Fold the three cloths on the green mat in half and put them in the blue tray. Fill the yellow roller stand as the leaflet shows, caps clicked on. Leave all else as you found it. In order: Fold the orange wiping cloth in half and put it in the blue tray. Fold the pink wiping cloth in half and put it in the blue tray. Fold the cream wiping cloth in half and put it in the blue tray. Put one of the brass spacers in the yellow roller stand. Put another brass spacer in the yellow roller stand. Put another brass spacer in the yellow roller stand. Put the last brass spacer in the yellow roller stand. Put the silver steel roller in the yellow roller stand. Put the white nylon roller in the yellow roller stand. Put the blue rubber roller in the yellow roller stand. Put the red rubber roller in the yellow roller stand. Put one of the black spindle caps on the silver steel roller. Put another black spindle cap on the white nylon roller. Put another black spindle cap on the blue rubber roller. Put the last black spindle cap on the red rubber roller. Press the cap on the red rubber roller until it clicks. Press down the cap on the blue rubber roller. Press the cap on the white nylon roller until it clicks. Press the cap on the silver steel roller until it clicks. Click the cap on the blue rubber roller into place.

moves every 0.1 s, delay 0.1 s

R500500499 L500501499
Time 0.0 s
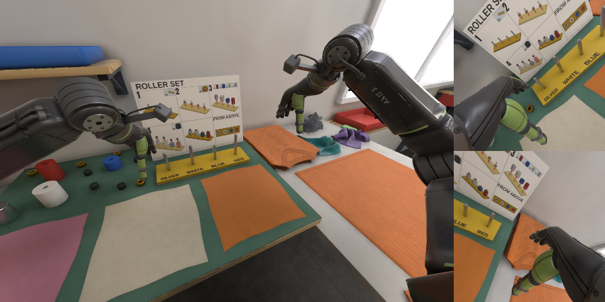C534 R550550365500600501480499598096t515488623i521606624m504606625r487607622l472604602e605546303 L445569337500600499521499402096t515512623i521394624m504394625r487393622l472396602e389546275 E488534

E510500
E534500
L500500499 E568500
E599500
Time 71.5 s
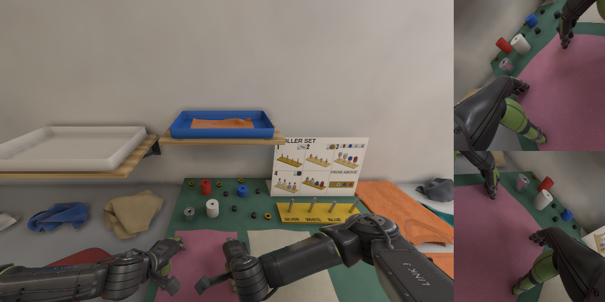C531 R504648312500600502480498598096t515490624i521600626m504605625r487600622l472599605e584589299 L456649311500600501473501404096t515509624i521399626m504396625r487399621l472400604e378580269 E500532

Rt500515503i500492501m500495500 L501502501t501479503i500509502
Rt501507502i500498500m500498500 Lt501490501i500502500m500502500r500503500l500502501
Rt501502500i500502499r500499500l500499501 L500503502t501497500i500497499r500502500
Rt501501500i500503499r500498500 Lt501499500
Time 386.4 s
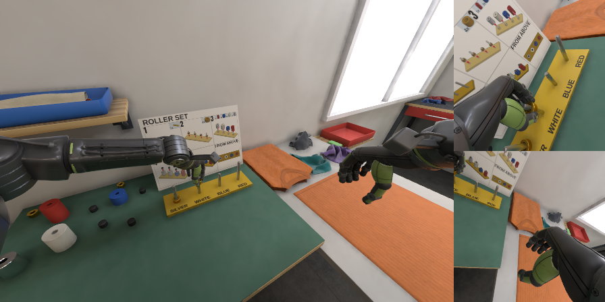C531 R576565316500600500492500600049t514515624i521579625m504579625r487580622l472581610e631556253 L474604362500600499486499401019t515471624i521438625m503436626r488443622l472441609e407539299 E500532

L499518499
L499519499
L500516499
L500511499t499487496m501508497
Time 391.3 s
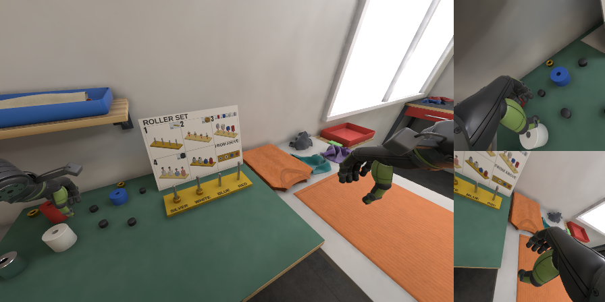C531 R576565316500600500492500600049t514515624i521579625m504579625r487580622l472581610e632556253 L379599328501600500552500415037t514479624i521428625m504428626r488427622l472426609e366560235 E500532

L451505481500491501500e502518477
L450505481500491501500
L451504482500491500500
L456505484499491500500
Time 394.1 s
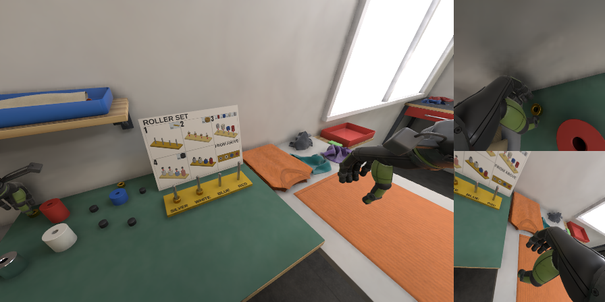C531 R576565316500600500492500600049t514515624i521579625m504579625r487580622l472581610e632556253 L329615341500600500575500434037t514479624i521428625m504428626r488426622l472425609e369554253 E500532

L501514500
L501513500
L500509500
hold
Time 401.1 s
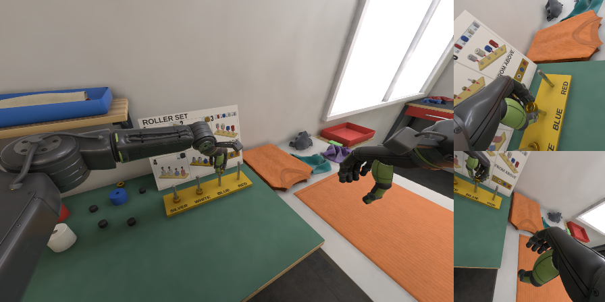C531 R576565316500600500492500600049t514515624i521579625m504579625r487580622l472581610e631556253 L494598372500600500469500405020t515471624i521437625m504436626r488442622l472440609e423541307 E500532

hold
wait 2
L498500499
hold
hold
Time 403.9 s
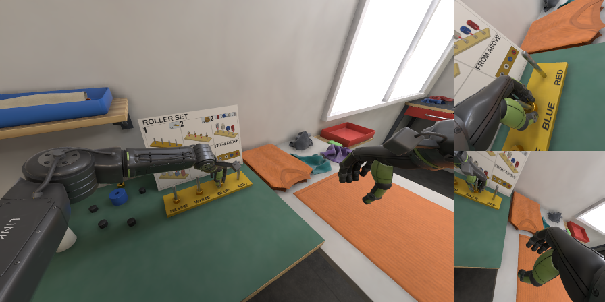C531 R576565316500600500492500600049t514515624i521579625m504579625r487580622l472581610e631556253 L494615372500600500469500405020t515471624i522437625m504436626r488442622l472440609e424550308 E500532

L499500499
Lt501489497i499505498m500507497
Lt500496499i500502499m500502499
Lt500501500i500499500m500499500r500499500l500499500
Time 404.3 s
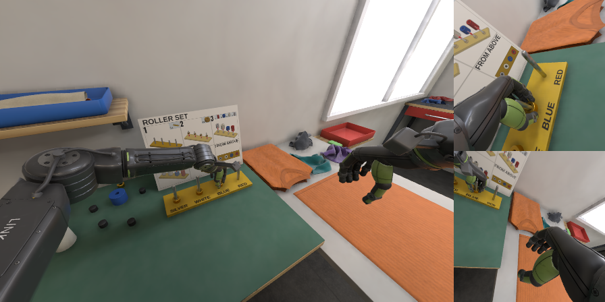C531 R576565316500600500492500600049t514515624i521579625m504579625r487580622l472581610e631556253 L494615372500600500469500405020t515472624i521437625m504436626r488442622l472440609e423550308 E500532

Lt500503500i500497500m500497500r500496500l500496500
Lt500505500i500495500m500495500r500494500l500494500
Lt500507499i500492500m500492499r500490500l501489500
Lt500505500m500495500r500489500l500489500
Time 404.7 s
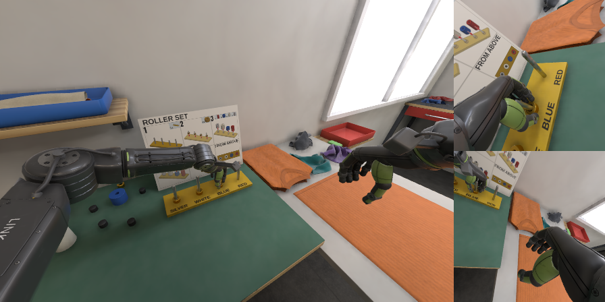C531 R576565316500600500492500600049t514515624i521579625m504579625r487580622l472581610e631556253 L494615372500600500469500405029t515476624i521433625m504431626r488437622l472435609e423549308 E500532

Lt500502500l500492500
hold
Lr500498500
Lm500500499
hold
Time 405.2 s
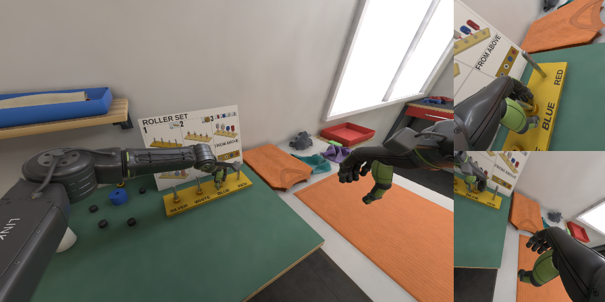C531 R576565316500600500492500600049t514515624i521579625m504579625r487580622l472581610e631556253 L494615372500600500469500405037t515479624i522428625m504427625r488427622l472425609e423549308 E500532

hold
L500492499
L500482499
L499473499
L499469499
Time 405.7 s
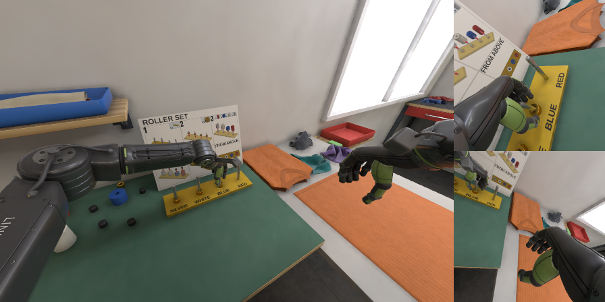C531 R576565316500600500492500600049t514515624i521579625m504579625r487580622l472581610e631556253 L494608372500600500469500405037t515479624i522428625m504427625r488427622l472425609e423546308 E500532

L498467499
L497467499e499482496
L492472496
L484479492500499500500
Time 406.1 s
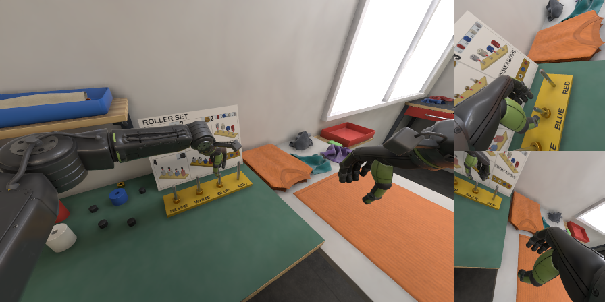C531 R576565316500600500492500600049t514515624i521579625m504579625r487580622l472581610e631556253 L492594372500600500469500405037t515479624i522428625m504427625r488427622l472425609e421539306 E500532

L472486485499496500500
L461492480499493500500
L455496478500491500500e462493478
L453499478500491500500e462495476
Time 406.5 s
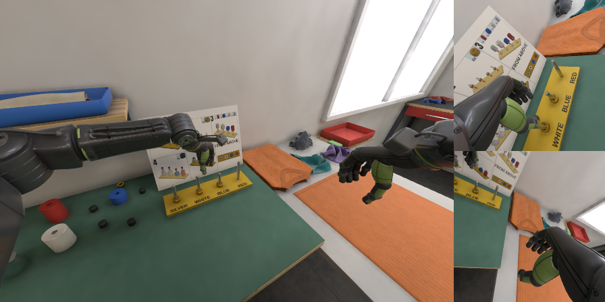C531 R576565316500600500492500600049t514515624i521579625m504579625r487580622l472581610e632556253 L477589364500600500479500402037t515479624i522428625m504427625r488427622l472425609e407536298 E500532

L454501478501492501500e464499475
L454503478502492501500e465502473
L454504477502492501500
L453504478502492502500
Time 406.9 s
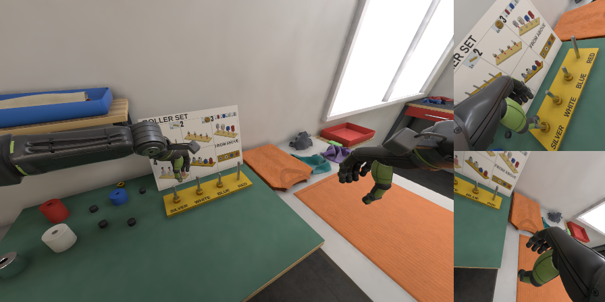C531 R576565316500600500492500600049t514515624i521579625m504579625r487580622l472581610e632556253 L457590355499600503491503400037t515479624i522428625m504427625r488427622l472425609e391537286 E500532

L453505480503493502500
L454506481504493502500
L455507483503493502500e475510465
L456507486503493501500
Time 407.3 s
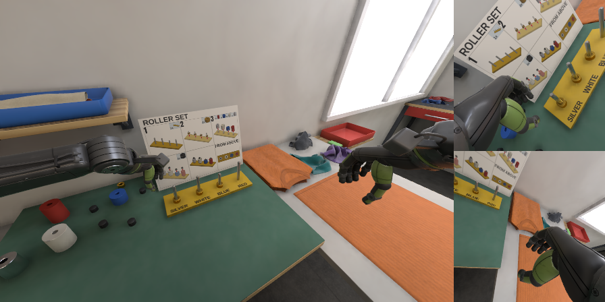C531 R576565316500600500492500600049t514515624i521579625m504579625r487580622l472581610e632556253 L436592347496600508502508400037t515479624i522428625m504427625r488427622l472425609e378542271 E500532

L457507488504493501500
L457509489504494502500
L457512491504494502500
L457513492504494502500
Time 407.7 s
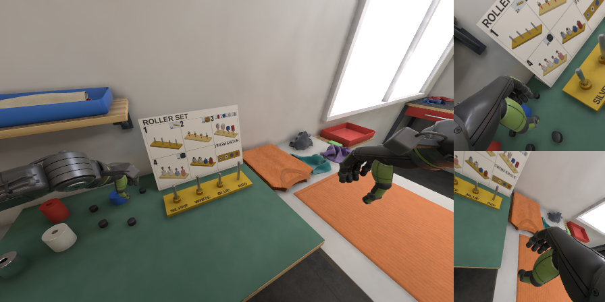C531 R576565316500600500492500600049t514515624i521579625m504579625r487580622l472581610e632556254 L417596342493599514512515402037t515479624i522428625m504427625r488427622l472425609e370550256 E500532

L458513494505495502500
L460513496505495501500
L468511497504496501500
L479508498503497501500
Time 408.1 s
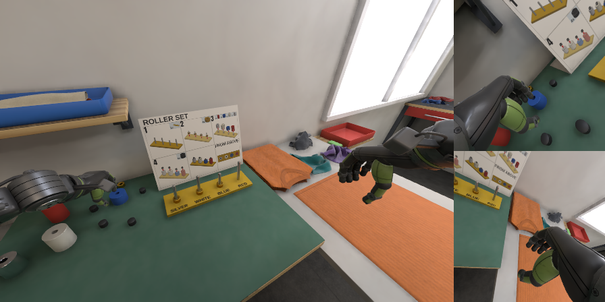C531 R576564316500600500492500600049t514515624i521579625m504579625r487580622l472581610e632556254 L400601341490598520518521404037t515479624i522428625m504427625r488427622l472425609e367556244 E500532

L489505500
L497502500
hold
hold
hold
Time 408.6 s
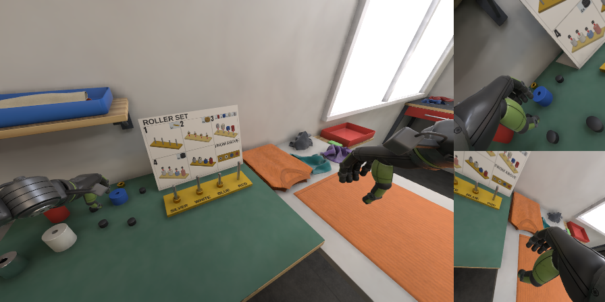C531 R576565316500600500492500600049t514515624i521579625m504579625r487580622l472581610e632556254 L397602341489597521520523405037t515479624i522428625m504427625r488427622l472425609e367557242 E500532

hold
L502501501
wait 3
Lt505498501i500496501m500500501
Lt528485498i501479500m500489502r499495501l500499500
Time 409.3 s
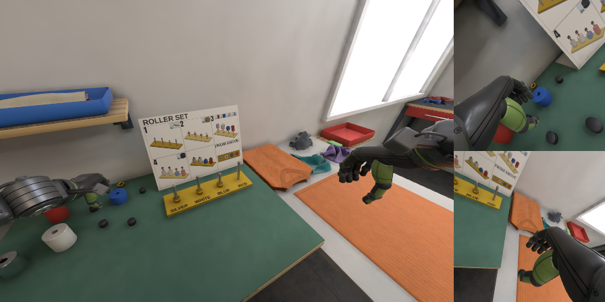C531 R576565316500600500492500600049t514515624i521579625m504579625r487580622l472581610e632556254 L398602341489597521520523405037t515479624i522427625m504427625r488427622l472425609e367557242 E500532

Lt548464486i503456491m500466503r498475501l497491499
Lt546446469i504443477m500439490r497455494l494479495
Lt519439457i503457476m501442481r496444480l491465486
Lt493451463i502476482m501463481r497457477l492467482
